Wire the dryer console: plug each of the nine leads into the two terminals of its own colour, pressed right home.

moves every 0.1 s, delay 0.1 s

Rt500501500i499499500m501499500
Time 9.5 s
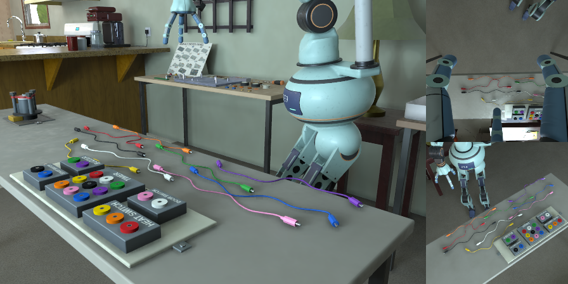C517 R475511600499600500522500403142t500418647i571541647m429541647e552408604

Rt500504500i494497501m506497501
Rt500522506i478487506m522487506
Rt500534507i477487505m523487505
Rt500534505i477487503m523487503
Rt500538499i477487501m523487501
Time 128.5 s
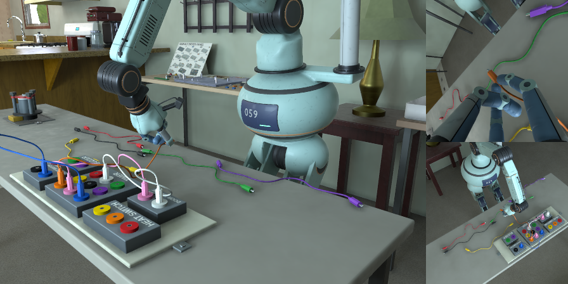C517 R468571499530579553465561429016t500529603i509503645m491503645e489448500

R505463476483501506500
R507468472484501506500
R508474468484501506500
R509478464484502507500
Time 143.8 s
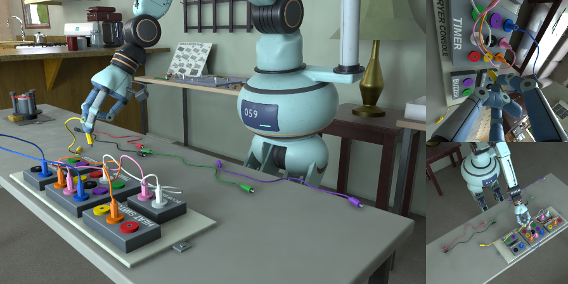C517 R430557454452580464431440460015t500529601i509503644m492503644e496433506

R490527489499493509500
R489526491
R492521493
R496511496
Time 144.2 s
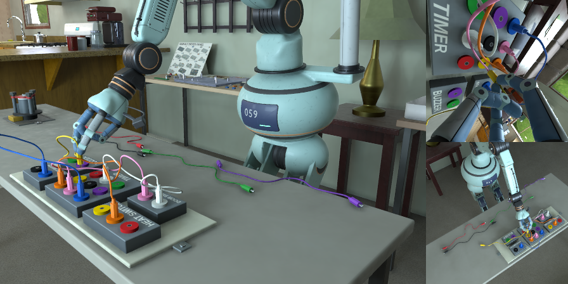C517 R426568450448576461438435456015t500529601i509503644m492503644e490444502

R499504499
hold
hold
R500501497499501499500
R501503495498503498500
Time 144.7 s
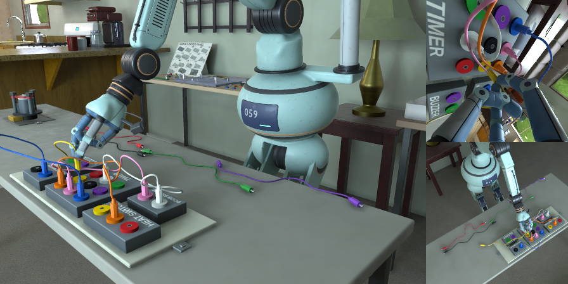C517 R425569449448576460438435456015t500529601i509503644m492503644e490445501

R501506497
R500507500
R500505503
R500502505
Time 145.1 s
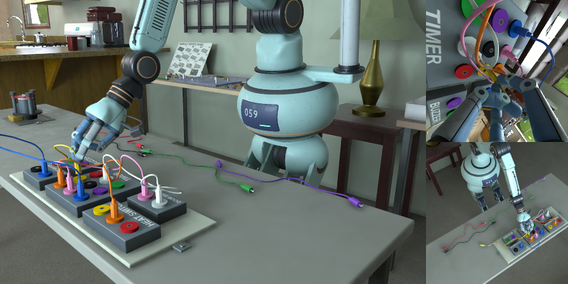C517 R426571448448576460436435459015t500529601i509503644m492503644e489447500

hold
R500501501
R500503500
R500505500
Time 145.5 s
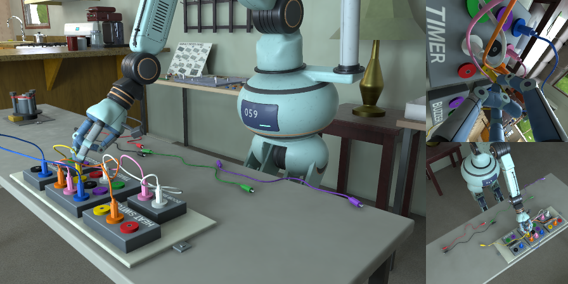C517 R426572450448576460436435459015t500528601i509503644m492503644e489447500

R500506501
R501506501
R501504500
R501503500
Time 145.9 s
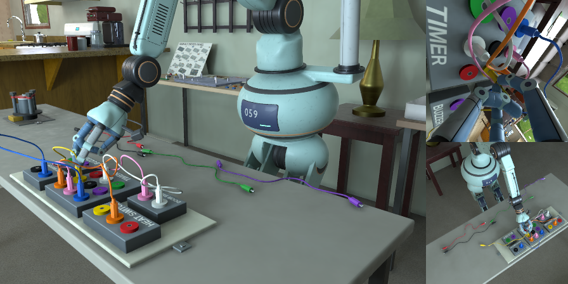C517 R426573450448576460436435459016t500529601i509504644m492505644e488448500

hold
hold
R501504500
R501506500
R501507500
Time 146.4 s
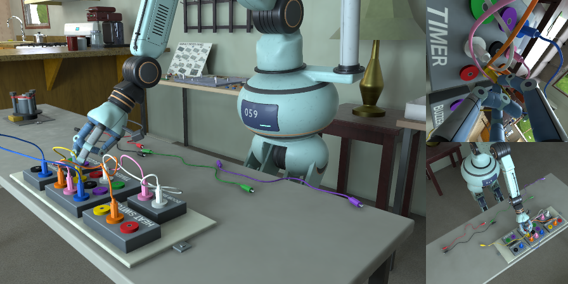C517 R426574450448575460436434459016t500529601i509505645m492505645e488449500

R501507500
R502507500
R502507501
Ri487496493m513495493
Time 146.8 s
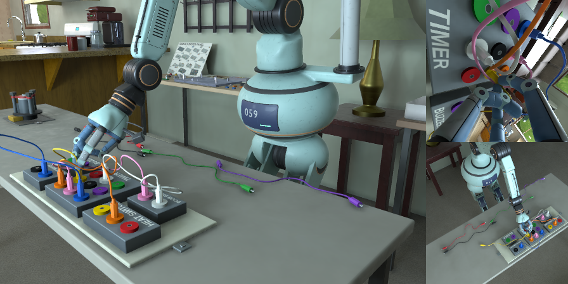C517 R426575450447575460437434459018t500529601i509507645m492507645e488450499

R501507500t500500501
Rm513493493
R501506500
R501505500
R500501499
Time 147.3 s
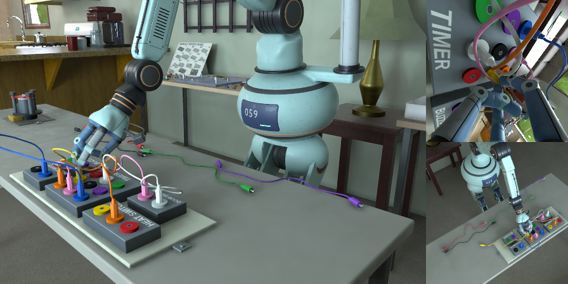C517 R426575450447575460437434459018t500529602i509507645m492507645e488450499

R499496498
R499496498
Rt500499499
Ri488500494m514498493
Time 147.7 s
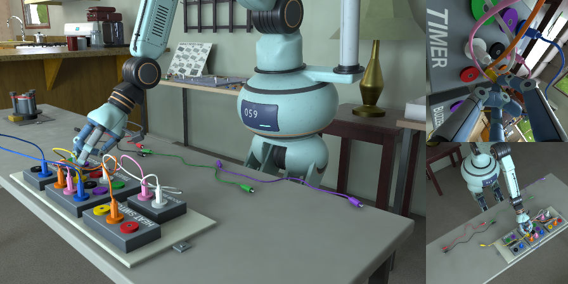C517 R426574449448576461436435459015t500528601i508503644m491503645e488449500

hold
Ri505504499m496503499
Rt500501501i509505499m491505499
Ri509505499m491505499
Ri509504500m491505500
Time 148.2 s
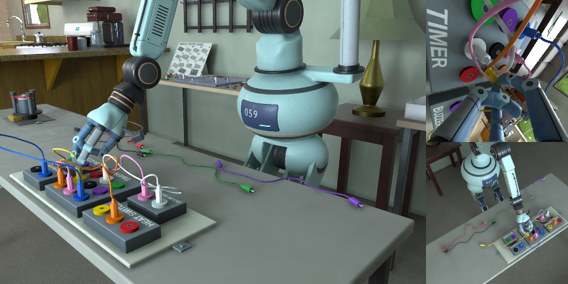C517 R426574449448576460436435459022t500528602i513506643m487506644e488449500

Ri501501503m499502502
Ri498500503m503500502
Ri496499502m505499502
Rt500499499i497499501m504498501
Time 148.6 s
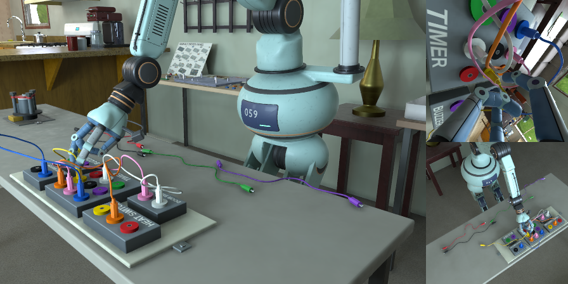C517 R426574449448576460436435459027t500529602i515508646m484509646e488449500

hold
Ri499500501
hold
Rt500501501
hold
R501498501
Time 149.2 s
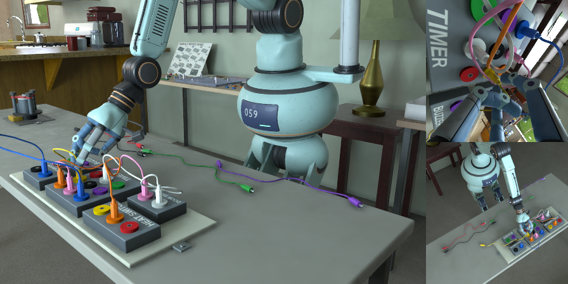C517 R426574449448576460436435459024t500528602i514508647m486508646e488449500

R507489506
R514479513501500500500
R516473521504498499500
R514471527507495498500
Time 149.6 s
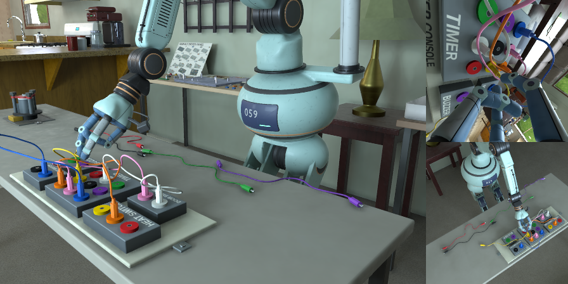C517 R431566455449577462436436457024t500529602i514508647m486507646e492440503

R506477527510492498500
R498486524512490497500
R492492522513489497500
R489495521514489497500
